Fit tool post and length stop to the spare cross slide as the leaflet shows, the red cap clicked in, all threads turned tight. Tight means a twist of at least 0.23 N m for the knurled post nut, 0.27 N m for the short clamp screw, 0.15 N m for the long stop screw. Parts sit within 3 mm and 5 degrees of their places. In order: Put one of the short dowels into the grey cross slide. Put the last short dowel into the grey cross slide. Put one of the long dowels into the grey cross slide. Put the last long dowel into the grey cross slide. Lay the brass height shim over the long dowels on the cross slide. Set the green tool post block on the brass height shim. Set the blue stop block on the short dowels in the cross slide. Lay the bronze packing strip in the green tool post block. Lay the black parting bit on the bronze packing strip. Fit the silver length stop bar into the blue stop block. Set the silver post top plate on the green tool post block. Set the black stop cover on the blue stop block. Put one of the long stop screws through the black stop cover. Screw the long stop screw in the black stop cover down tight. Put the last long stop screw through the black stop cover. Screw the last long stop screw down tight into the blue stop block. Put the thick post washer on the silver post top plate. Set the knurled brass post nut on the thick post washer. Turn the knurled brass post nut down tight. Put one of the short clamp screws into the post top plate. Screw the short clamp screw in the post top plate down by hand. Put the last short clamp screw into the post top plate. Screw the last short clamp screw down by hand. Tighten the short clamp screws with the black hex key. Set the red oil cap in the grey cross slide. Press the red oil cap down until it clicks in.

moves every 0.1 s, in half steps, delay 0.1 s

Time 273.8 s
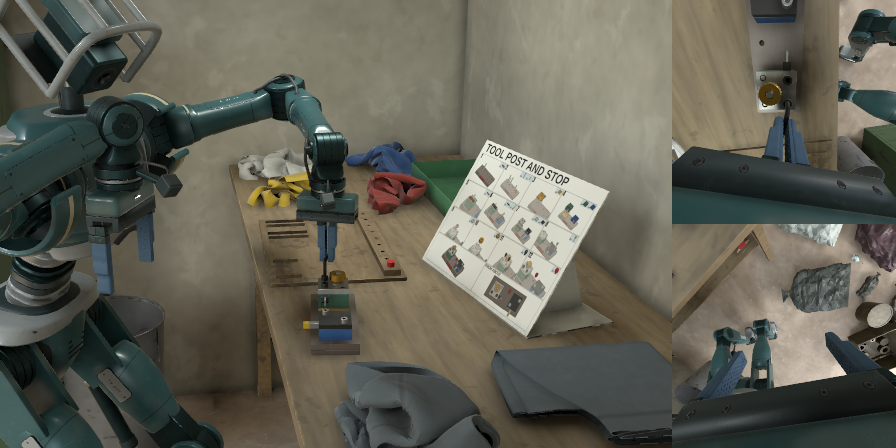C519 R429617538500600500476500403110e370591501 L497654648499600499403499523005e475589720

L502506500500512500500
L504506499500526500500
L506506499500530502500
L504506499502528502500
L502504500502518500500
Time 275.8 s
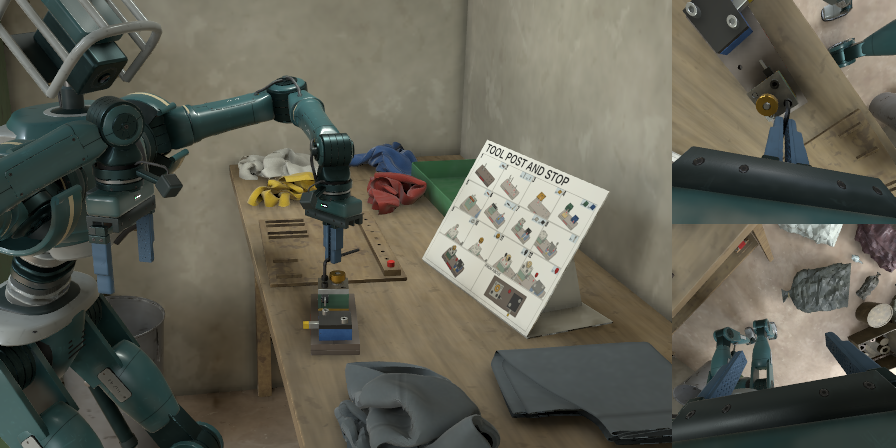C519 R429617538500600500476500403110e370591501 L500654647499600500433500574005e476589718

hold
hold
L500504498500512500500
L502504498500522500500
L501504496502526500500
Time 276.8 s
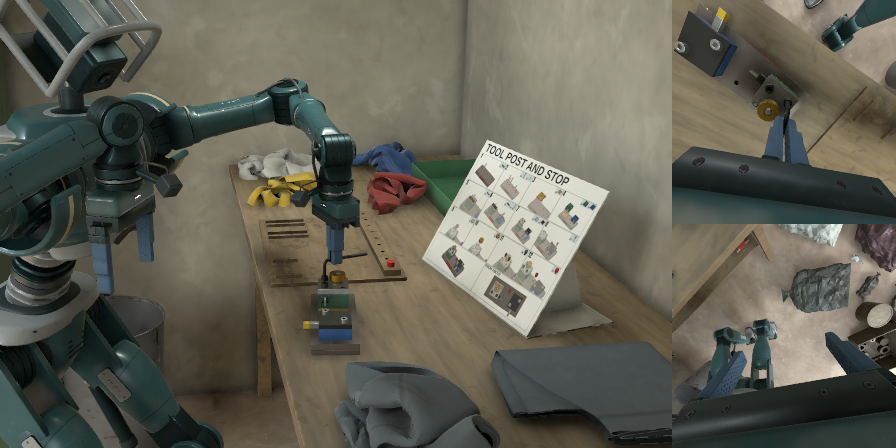C519 R429616538500600500476500403110e370591501 L501654645499600499455500589005e477590717

L498496500502496500500
L496496503500474500500
L493496505500450500500
L491498507500440500500
L491498507500438500500e495488507
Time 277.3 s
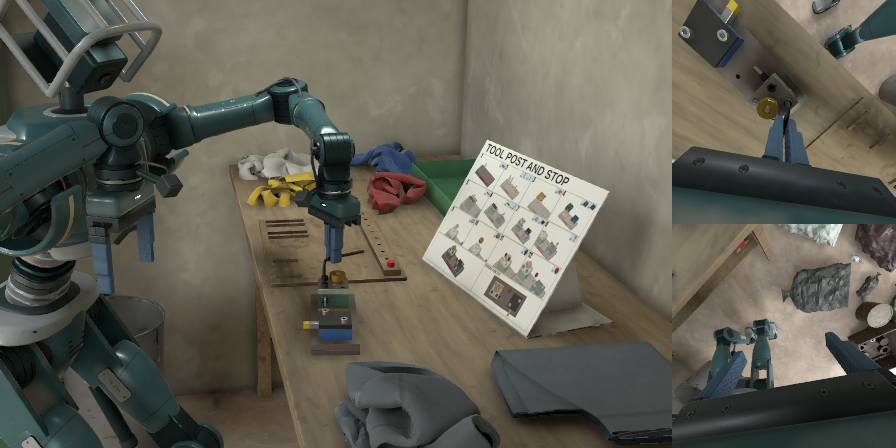C519 R429617538500600500476500403110e370591501 L500654646499600500439500579005e477590717

L491500507500438500500
L491500507500438500500
L491500507500438500500
L491500507500442500500
L494502503500462500500
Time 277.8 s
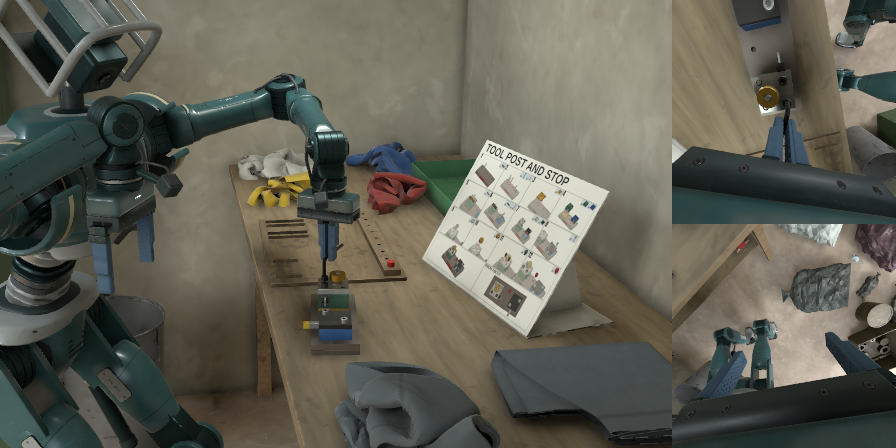C519 R429617538500600500476500403110e370591501 L497654648499600500406499533005e475588720

L498504500
L500506498500496502500
L500506498500494500500
L500502500500492500500
L500502500500492500500
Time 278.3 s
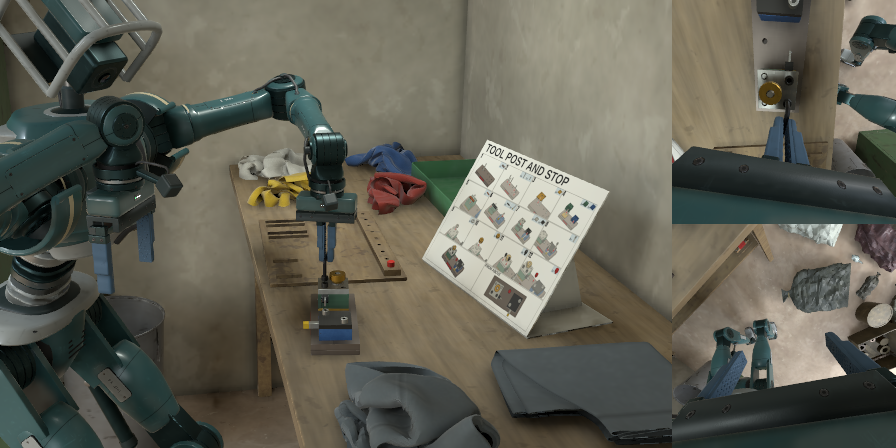C519 R429617538500600500476500403110e370591501 L496654648499600500401499515005e475588720

L502502502500492500500
L501502504500492500500
L501502504500492500500
L499502504502492500500
L497502505502492500500
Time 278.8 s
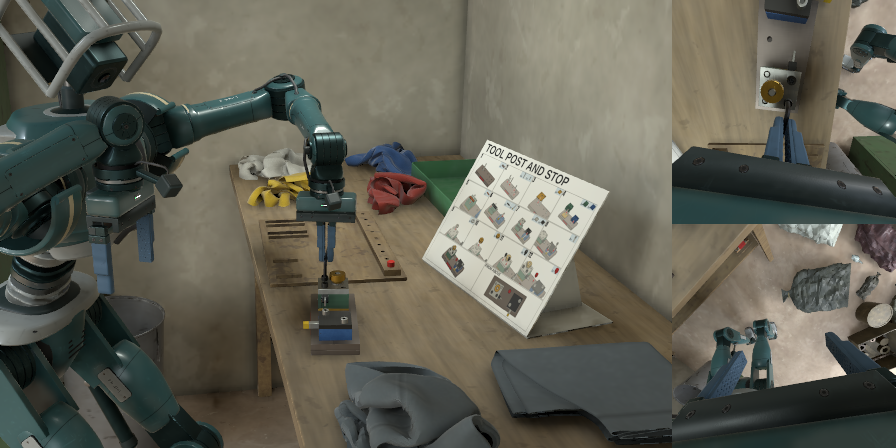C519 R429617538500600500476500403110e370591501 L496654649499600499400499507005e475588720

L496502503502492500500
L496500501500492500500
L494500501500492500500
L494500499500492500500
L495500497500492502500
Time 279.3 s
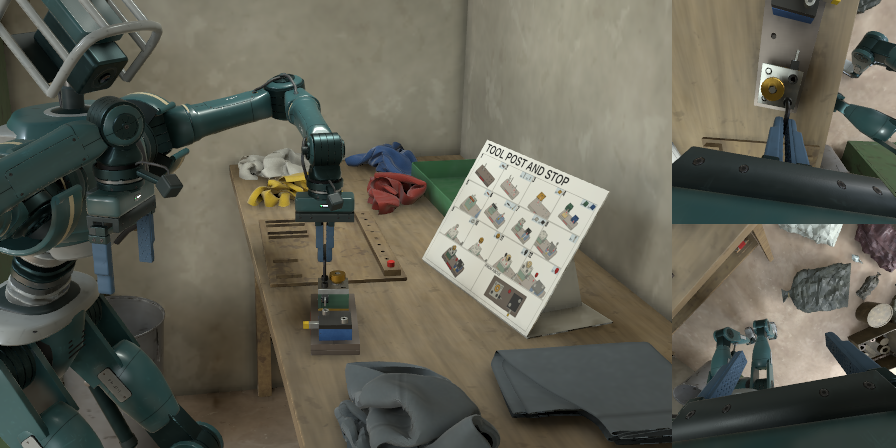C519 R429617538500600500476500403110e370591501 L496655649499600499400499500005e475588721

L495500497500490502500e501492494
L495500495500490502500
L497502496
L500502498498498500500
L504502497498510500500
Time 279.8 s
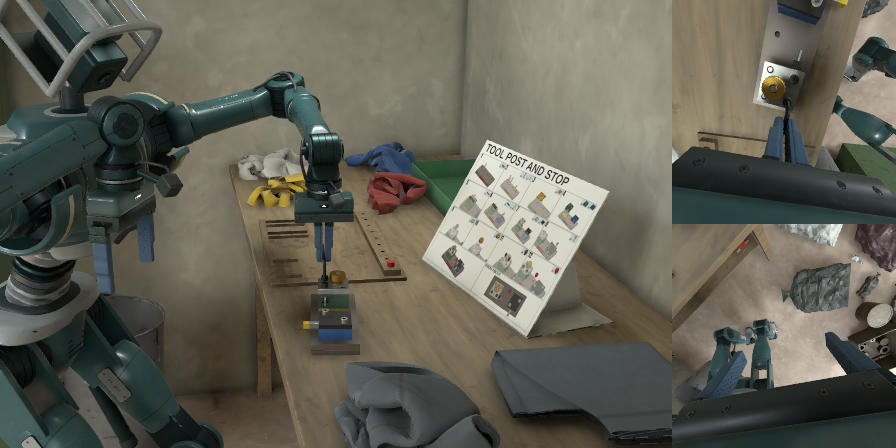C519 R429617538500600500476500403110e370591501 L495655649499600501400499494005e475587720

L506502497498520500500
L506502497500526500500
L506500497500528500500
L506500497498530500500
L506500497498528500500
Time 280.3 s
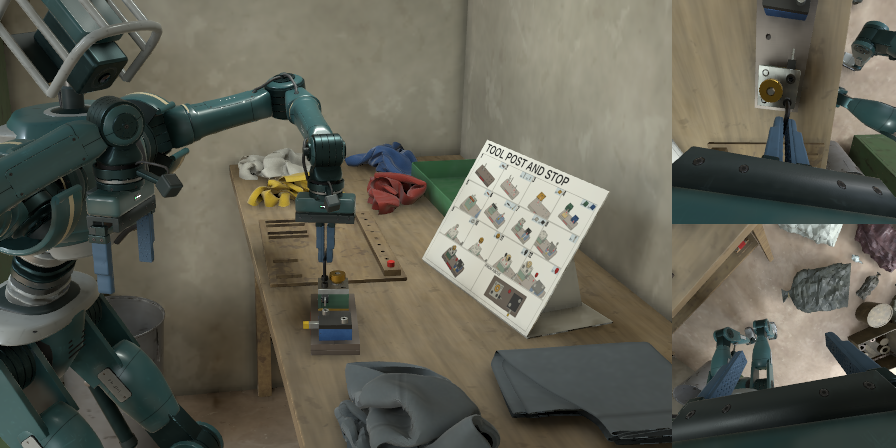C519 R429617538500600500476500403110e370591501 L496655649499600501401499511005e475588720

hold
L502500498500508498500
hold
hold
L500502498498496500500
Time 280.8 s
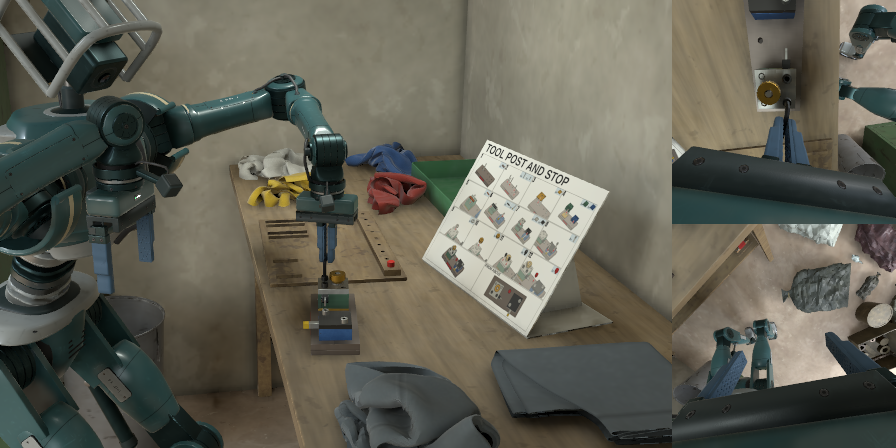C519 R429617538500600500476500403110e370591501 L497655649499600501403499523005e475588720

L498504498498488500500
L498504498498484500500
L498504498498486500500
L498504498498488500500
L498502498500490500500
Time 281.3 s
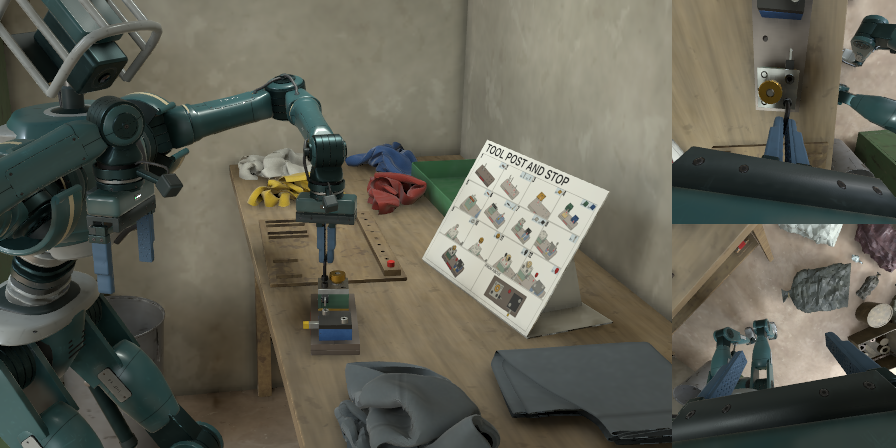C519 R429617538500600500476500403110e370591501 L496655649499600500401499513005e475588720

L498502498500494500500
hold
L500502498498498500500
hold
L500502498498504500500
L506500497500530500500
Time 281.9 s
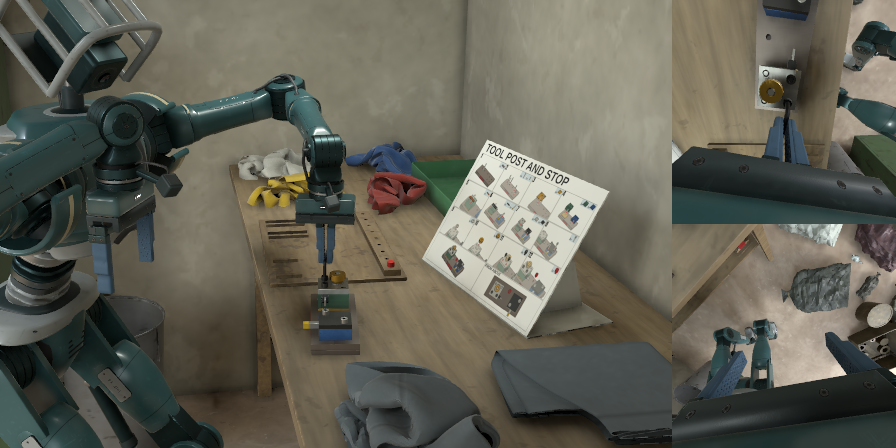C519 R429617538500600500476500403110e370591501 L496655649499600500400499509005e475588720

L510500497500554500500
L508500497498542500500
L504500497498518500500
hold
hold
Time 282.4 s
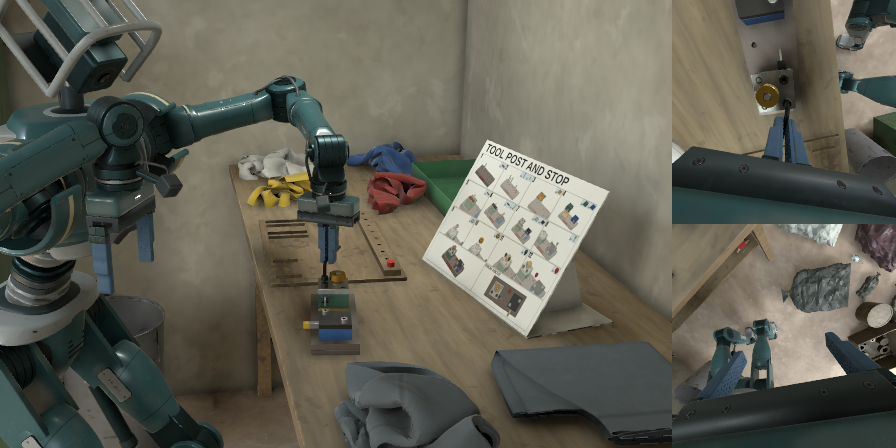C519 R429617538500600500476500403110e370591501 L497655648499600500406499534005e476589720

L504500497498520500500e500494498
L508500497498536500500
L508500497498528498500
L506500497500512498504
hold
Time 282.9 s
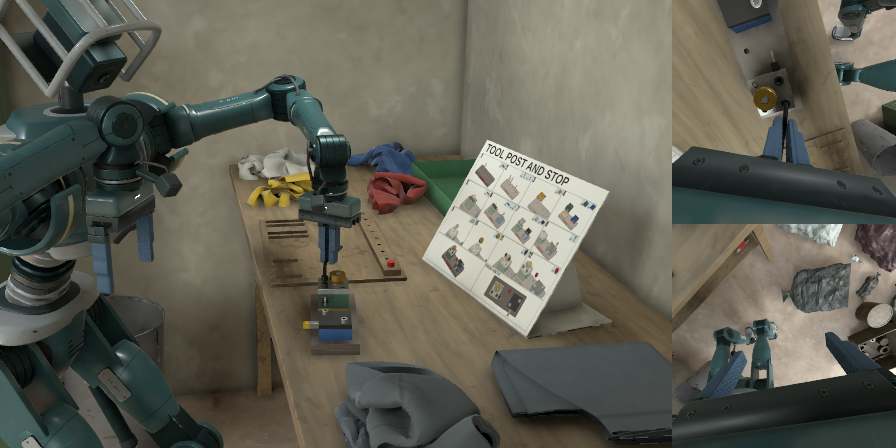C519 R429616538501600500476500403110e370591501 L498655648498600500412498547007e476589719

L506500499500506498504
hold
hold
L502500500500482498500
L498500502500464498500
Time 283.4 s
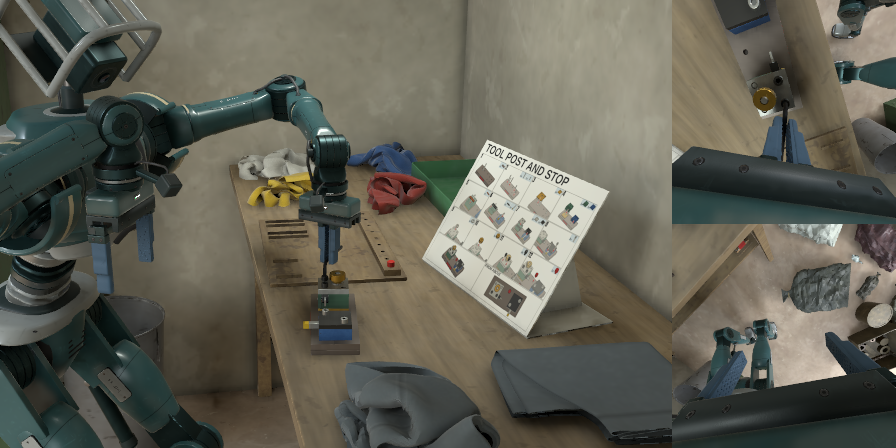C519 R429616538500600500476500403110e370591501 L498655648498600500413498549008e476589719

L498498500498470498500
L498496500500484500504
L498494500500490500500
L498494500500492500500
L498494500
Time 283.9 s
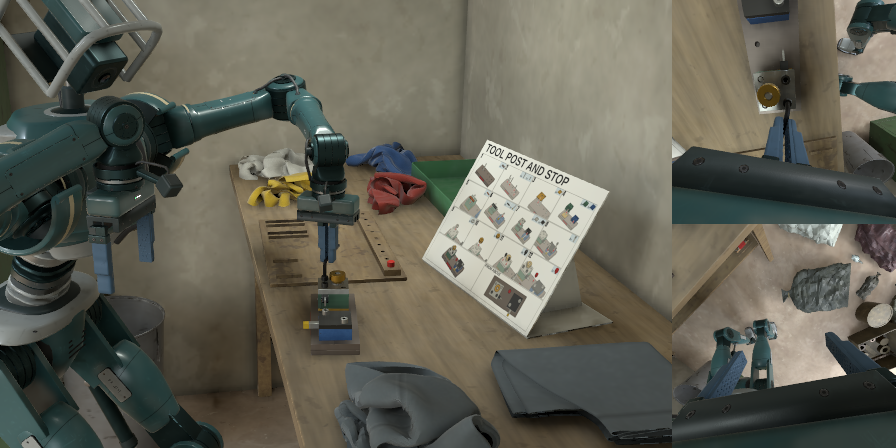C519 R429617538500600500476500403110e370591501 L497655648499600500404499529005e475588720

L500492500500500500500
L500494500500502500500
hold
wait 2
L500498500500498500500
L499494496500490500500
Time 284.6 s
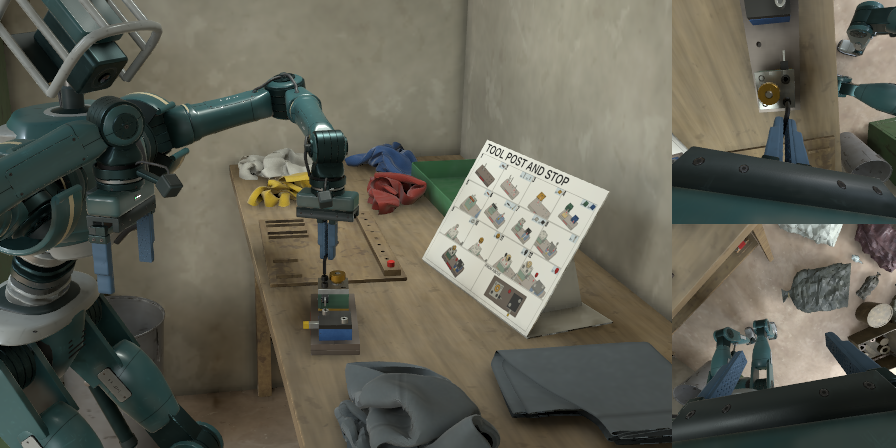C519 R429617538500600500476500403110e370591501 L497653648499600500404499528005e475588720

L497492490500480500500
L495494481500468500500
L494498477500460500500
L495502481500466500500
L496506488500478500500
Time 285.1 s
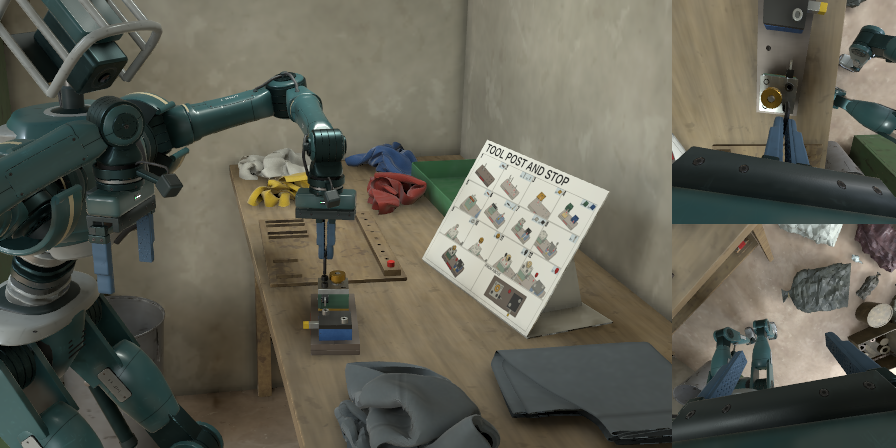C519 R429617538500600500476500403110e370591501 L496652645499600500400499506005e476587717

L497506496500490500500
hold
L500500500
hold
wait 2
L499500492500502500500e501492492
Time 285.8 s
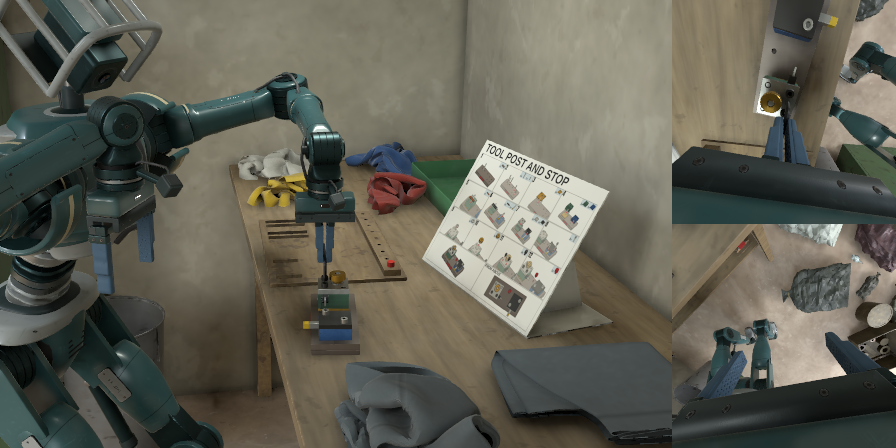C519 R429617538500600500476500403110e370591501 L496653643499600500400499496005e477587716

L500502484500504500500
L500504484500504500500
L500506488
L501506494
L501506496
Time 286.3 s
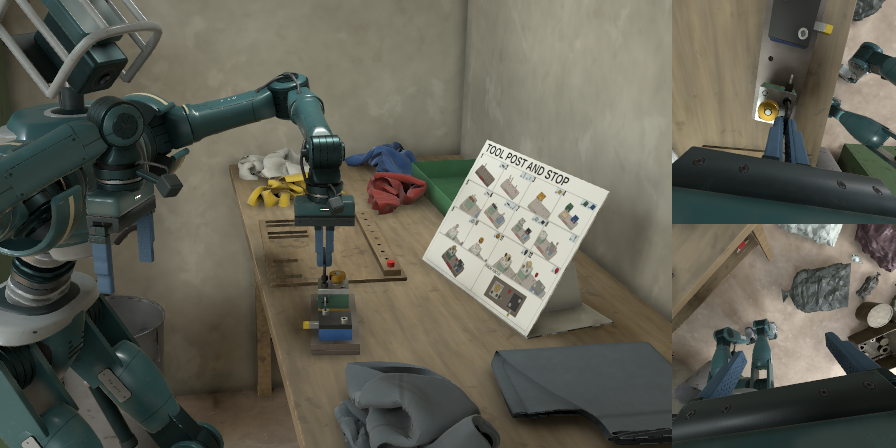C519 R429617538500600500476500403110e370591501 L496654640499600500400499498005e478586713

L500506498500496500500
L498504498500492500500
L498504498500490500500
L500504500500490500500
L500504500500490500500
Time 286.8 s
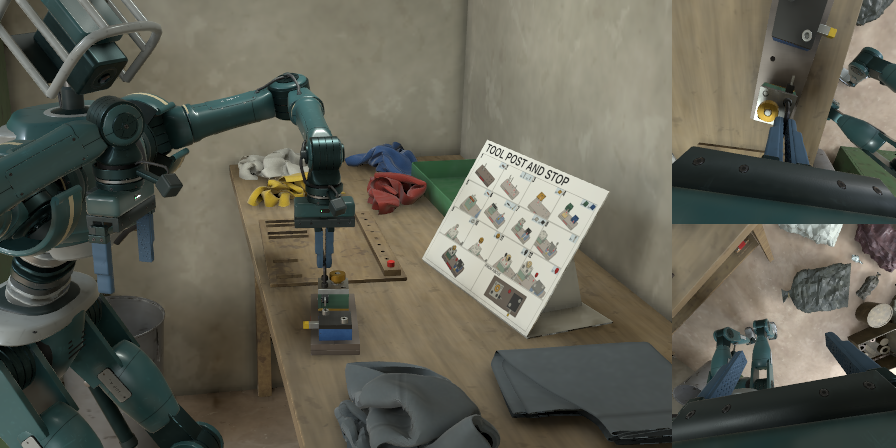C519 R429617538500600500476500403110e370591501 L495654640499600500400499492005e478587712

L498504502500488500500
L496504503500488500500
L496504503500488500500
L494504503500490500500
L494504501502490502500
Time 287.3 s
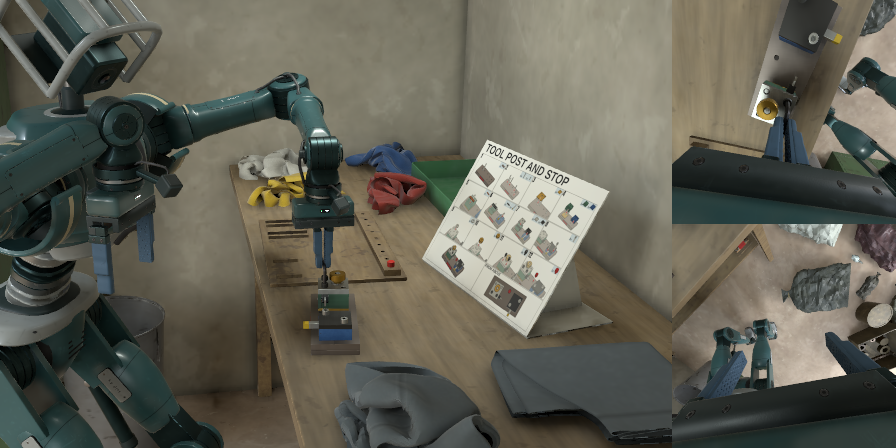C519 R429617538500600500476500403110e370591501 L495654640500600499402499482005e478586713

L494504499502490502500
L496504499502490502500
L498504498
L500504500
L502506502500510500500
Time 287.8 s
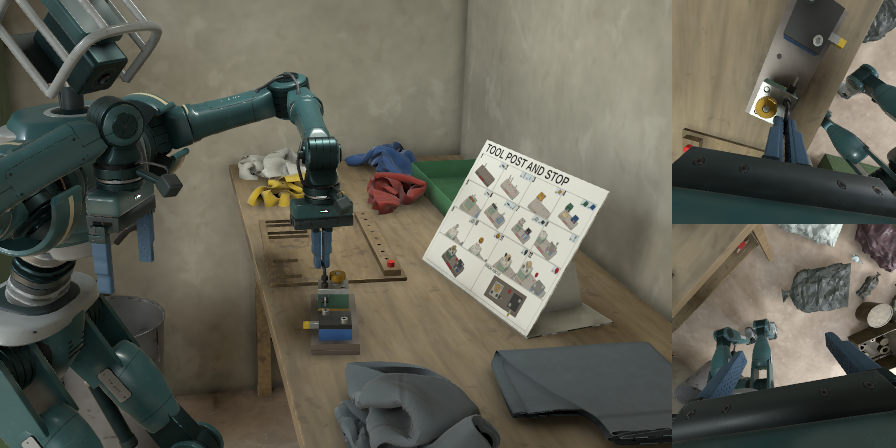C519 R429617538500600500476500403110e370591501 L494654640499600500403499475005e478586712

L504506501500522500500
L506506501500528500500
L506506501500528500500
L506506501500528500500
L506506499500528500500
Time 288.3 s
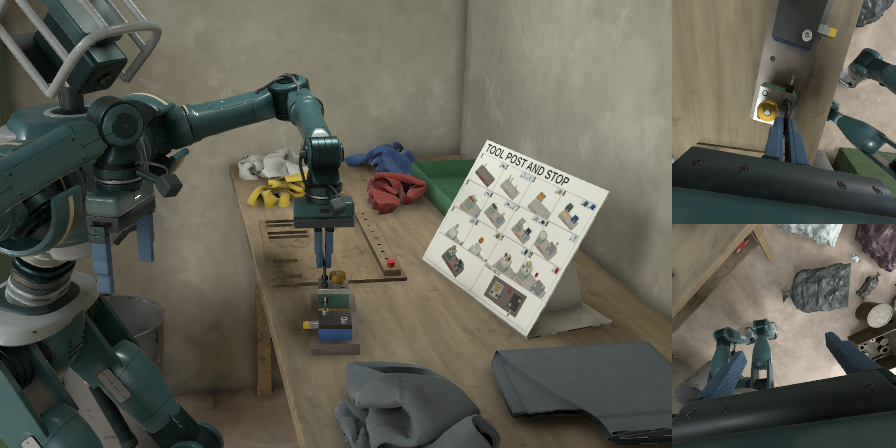C519 R429617538500600500476500403110e370591501 L495654640499600499400499495005e478587713

L504506499500518500500
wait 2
L500502500
L500498500
L498496500500498500500
L498494498500494500500
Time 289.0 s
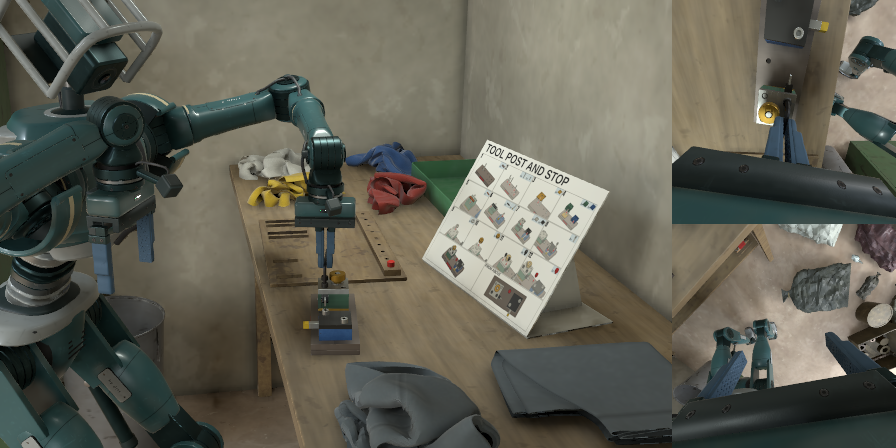C519 R429617538500600500476500403110e370591501 L496654640499600499400499505005e478588713

L498496500500492500500
L498500500500492500500
L500502500500494500500
L500504498
L499506496500496500500
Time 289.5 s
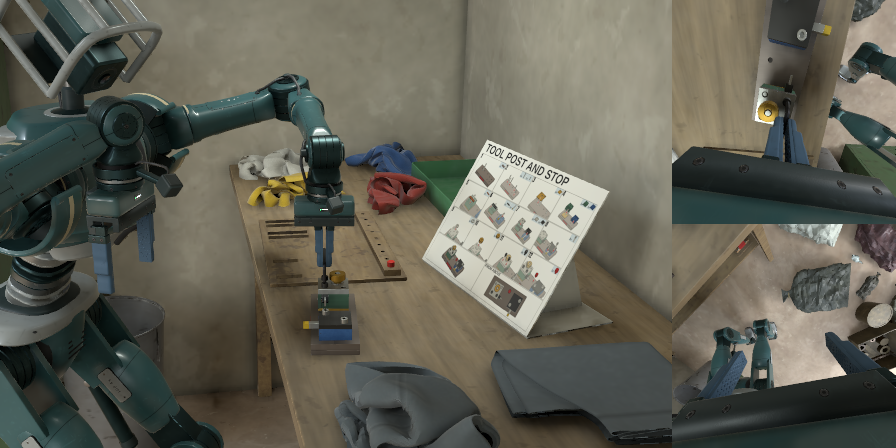C519 R429617538500600500476500403110e370591501 L496654640499600499400499499005e478587713

L499504496500494500500
L500502500500492500500
L500502502500492500500
L500502502500492500500e498494502
L501502504500492500500e498494502
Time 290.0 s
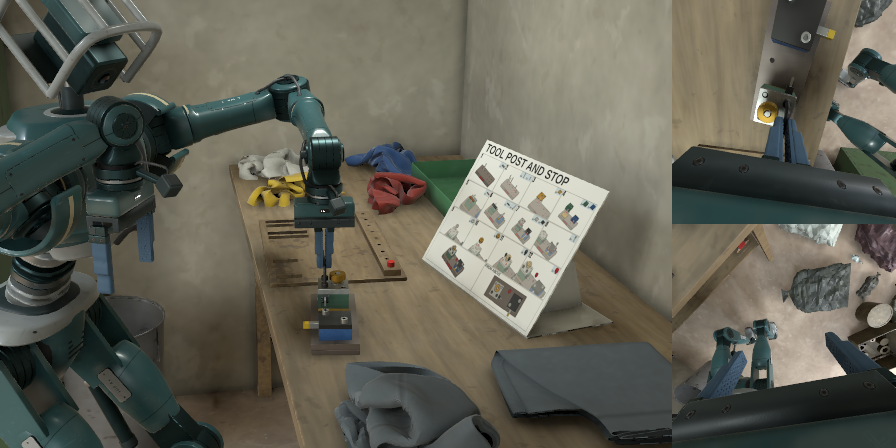C519 R429617538500600500476500403110e370591501 L495654640499600499400499493005e478588713

L501502504500492500500e498496502
L499502504500492502500
L497502505502492502500
L494502503502492500500
L494502501502492500500
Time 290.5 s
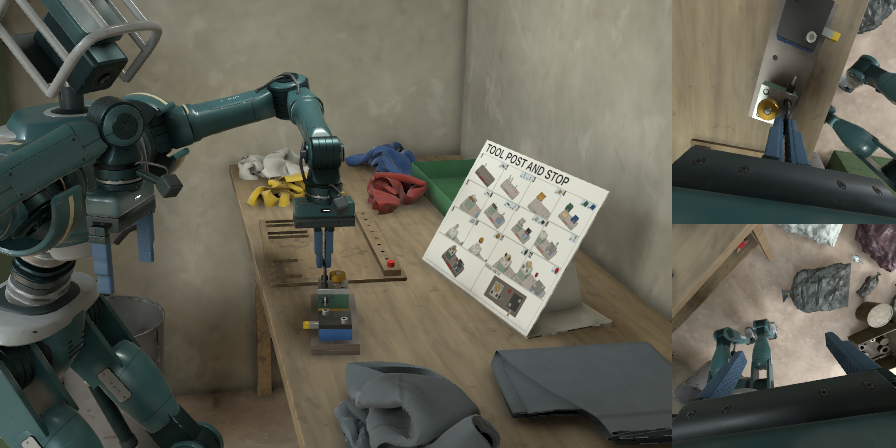C519 R429617538500600500476500403110e370591501 L495654640499600499401499485005e477587713

L494502499500492500500
L496502499500492502500
L495502497500492502500
L497502496500492502500
L497502496500494500500
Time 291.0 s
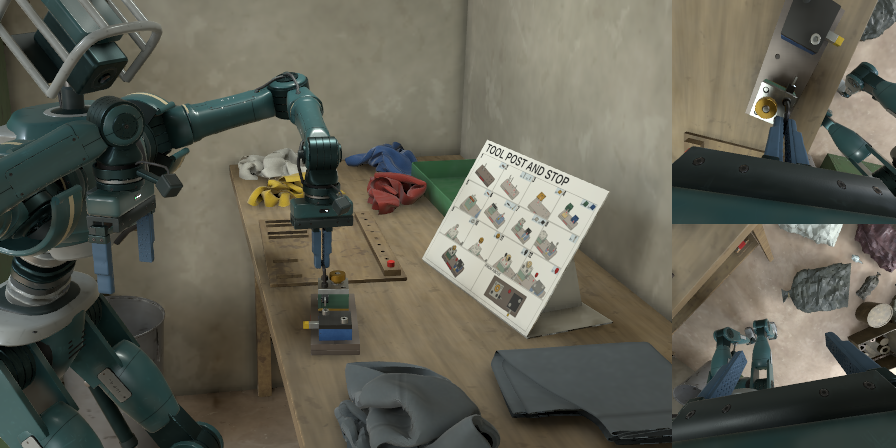C519 R429617538500600500476500403110e370591501 L494655640499600499403499477005e477586713

L500502498500496500500
L502502500500500500500
L504502499500512500500
L506502499500522500500
L506504499500528500500
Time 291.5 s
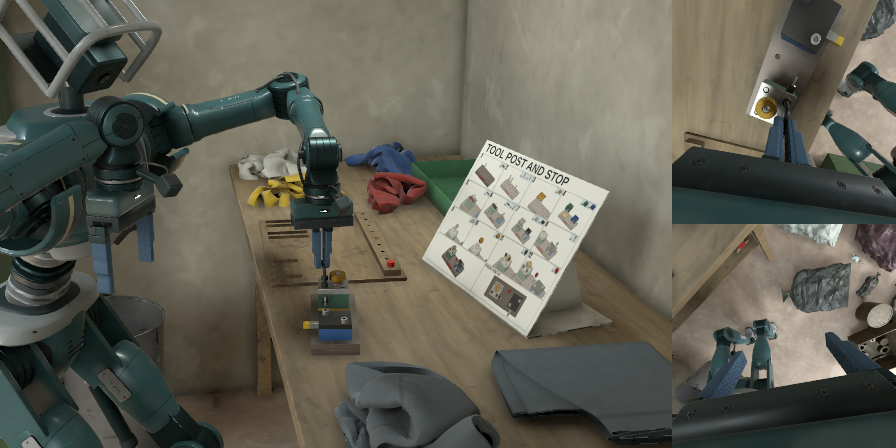C519 R429617538500600500476500403110e370591501 L494655640499600499402499480005e478586713

L506504499500528500500
L506504499500528500500
L506504499500528500500
L504504497500518500500
hold
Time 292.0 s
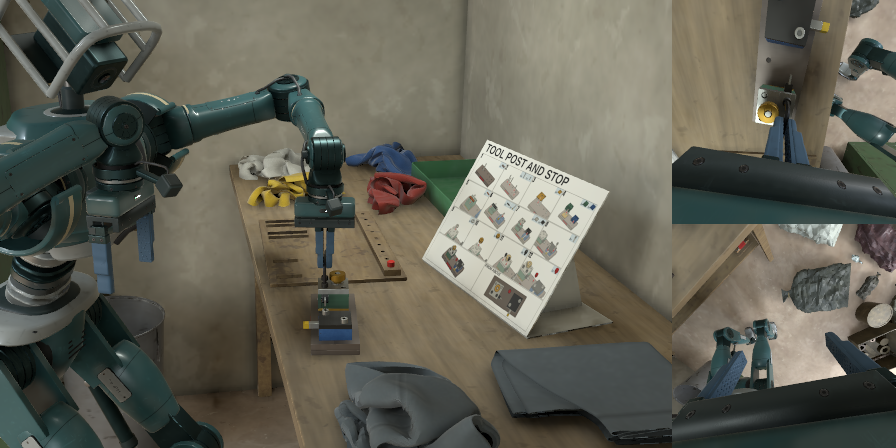C519 R429617538500600500476500403110e370591501 L496655640499600499400499505005e478587713

hold
L502504498500514500500
L506504497500526500500
L506504497500530500500
L506504497498530500500
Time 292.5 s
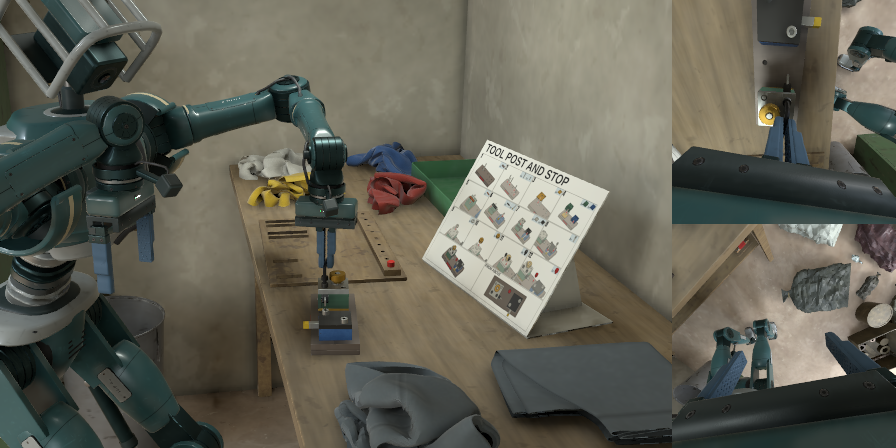C519 R429617538500600500476500403110e370591501 L497655640499600500401499517005e478588713

L504504497498520500500
hold
hold
L502504498500512500500
L503504495500526500500
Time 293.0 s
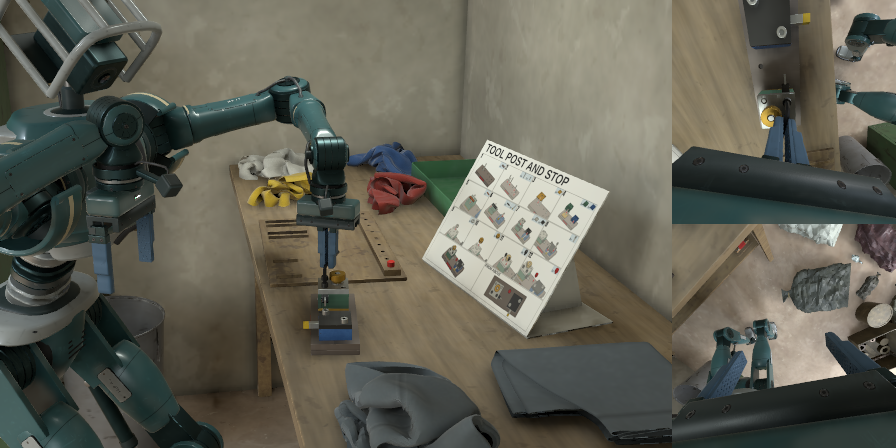C519 R429617538500600500476500403110e370591501 L497655640499600499404499529005e478589713

L505504495500532500500
L503504495500528498500
L501504496500518498500
L500504498500508500500e500494498
hold
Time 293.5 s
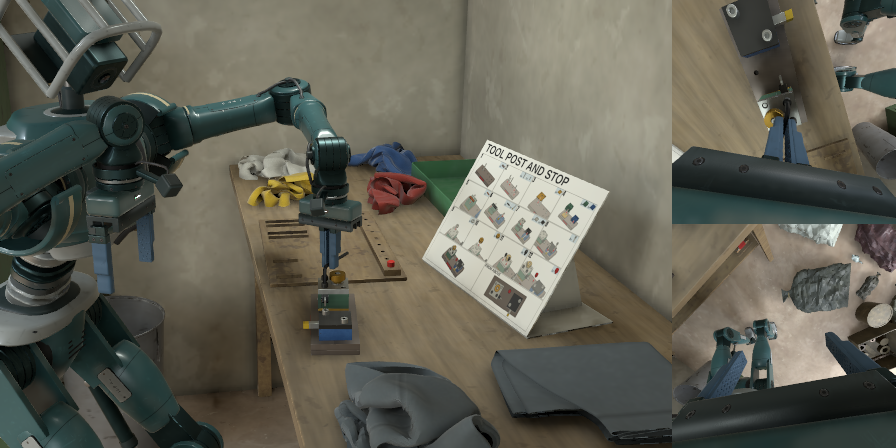C519 R429616538500600500476500403110e370591501 L498655640499600499413500549005e478589712

hold
L501504496500514500500
L503504495500526500500
L503504495500530500500
L503504495500528500500
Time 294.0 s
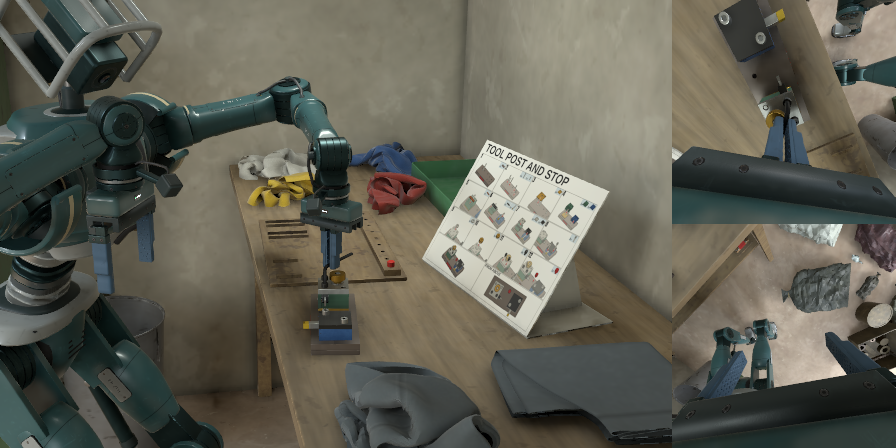C519 R429617538500600500476500403110e370591501 L499655639499600499419500559005e478588712

L501502496500518500500
hold
L500498498498502502500
hold
hold
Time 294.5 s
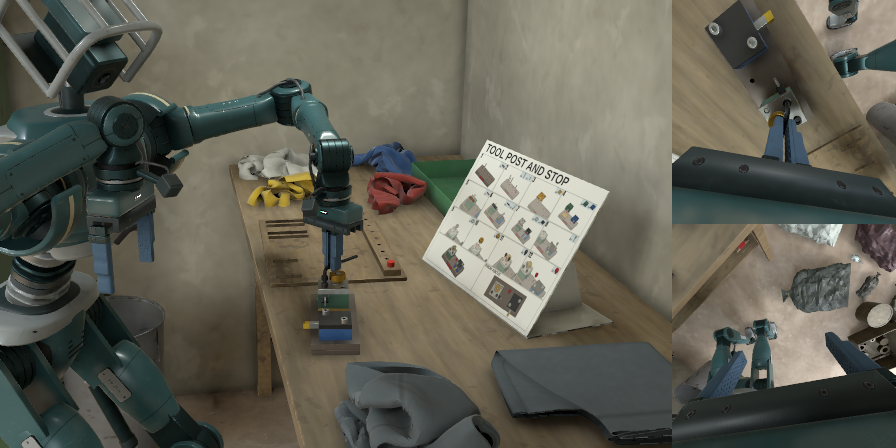C519 R429617538500600500476500403110e370591501 L499655639499600500426499567005e479589711

L498500498500492500500
L496502501500486500500
L496502501498484500500
L496502501498484500500
L496502501500488500500
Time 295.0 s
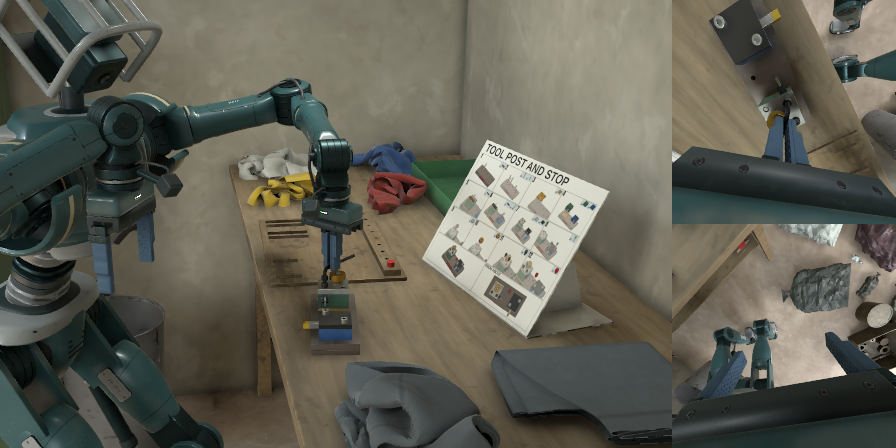C519 R429616538500600500476500403110e370591501 L499655639499600499420500560005e479589711

L496502501500490500500
hold
L498504500498496502500
hold
hold
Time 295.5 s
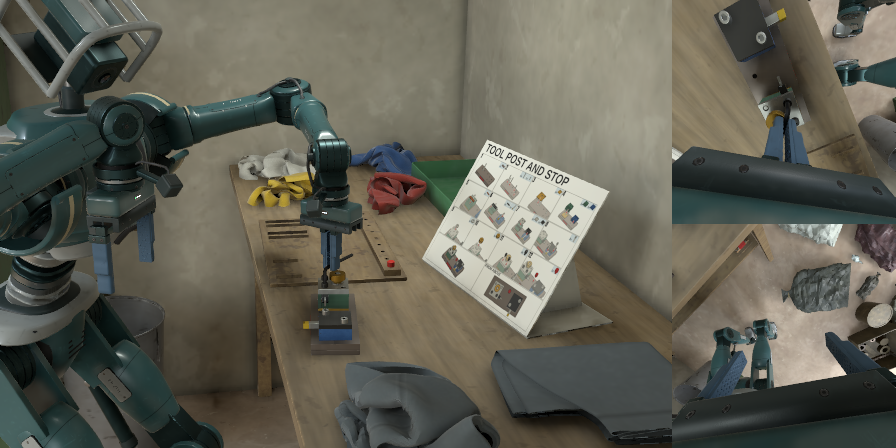C519 R429617538500600500476500403110e370591501 L499655639500600499417500556005e479589712

L501502496500528502500
L505502493500554502500
L505500493500542502500
L501500496500518500500
hold
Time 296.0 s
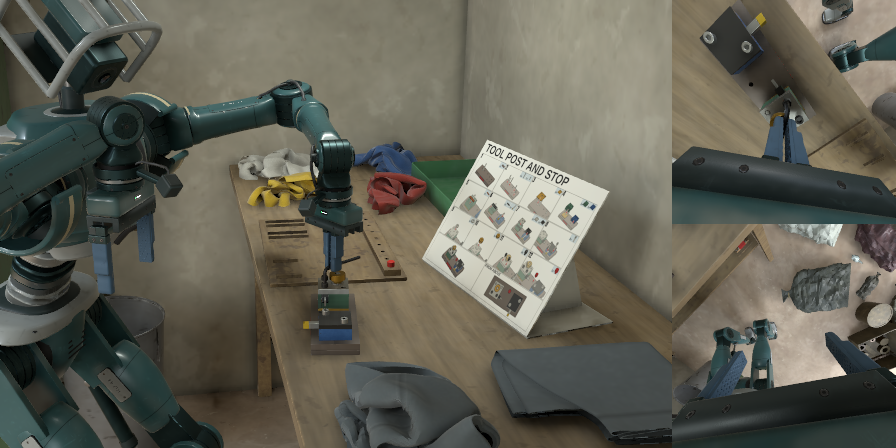C519 R429617538500600500476500403110e370591501 L500655638499600500433499574005e479590710

hold
L501500496498520500500
L503500493498534500500
L501500496498528500500
hold
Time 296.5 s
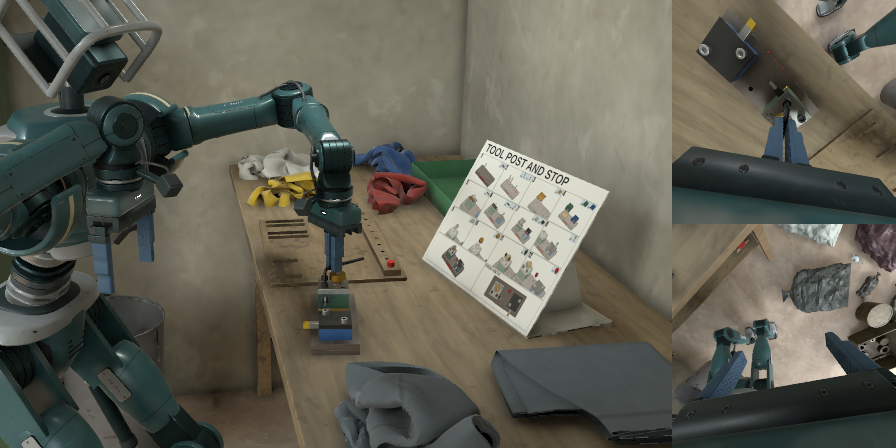C519 R429617538500600500476500403110e370591501 L500655638499600500445500583005e479590710

hold
L501502496500522502500
L503502493500536502500
L503502493498528500504e501496494
L503502493498514498504
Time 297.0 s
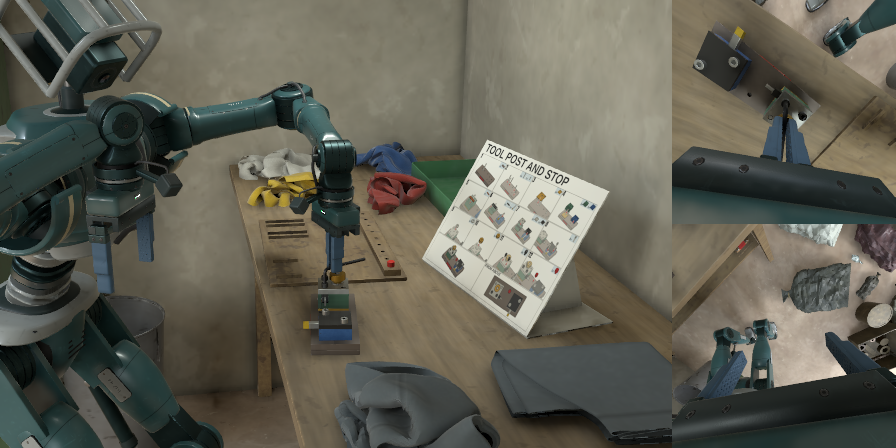C519 R429616538500600500476500403110e370591501 L500655638498600500458499591008e480591709

L503500495498508498504
hold
L503500495498504498504
hold
hold
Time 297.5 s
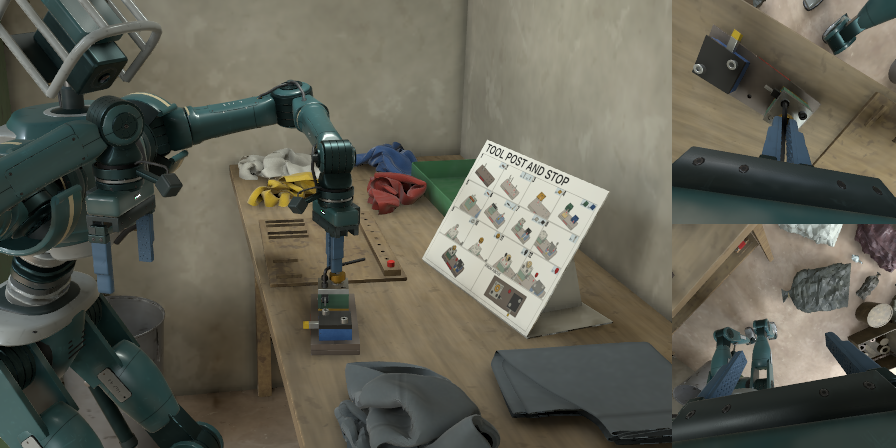C519 R429616538500600500476500403110e370591501 L500655638499600500460500592008e479590709

L500500498498476500500
L498500502498454500500
L498498502500462500500
L498496502500480500504
L498494502500488500500
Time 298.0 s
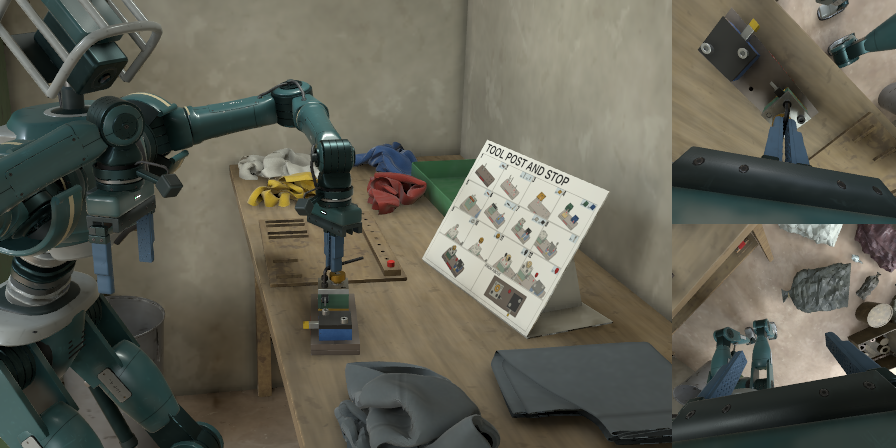C519 R429617538500600500476500403110e370591501 L500655638499600500439500579005e479590710

L498494502500492500500
L500494502
L500492500500500500500
hold
hold
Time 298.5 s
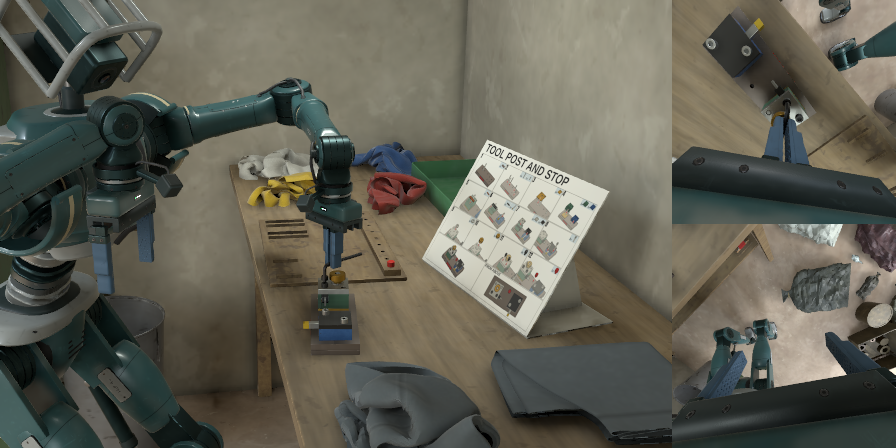C519 R429617538500600500476500403110e370591501 L500653638499600499436500577005e479589710

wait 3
L500496502
L498490510500494500500
L493484523500486500500
L487490547500474500500
L480500566500462500500
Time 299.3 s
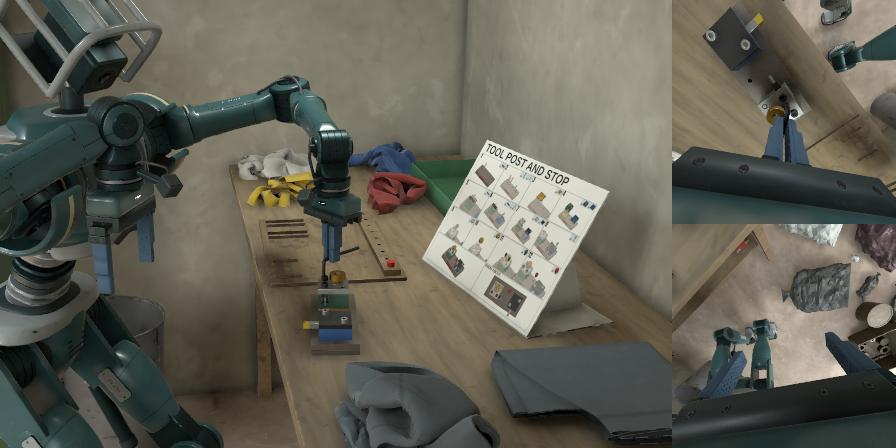C519 R429617538500600500476500403110e370591501 L499651642499600499430500572005e478588713

L474510585500452500500
L470516596502444502500
L469522600502440502500e446510585
L469524602502440500500e438514584
L470526598500442500500e431520581
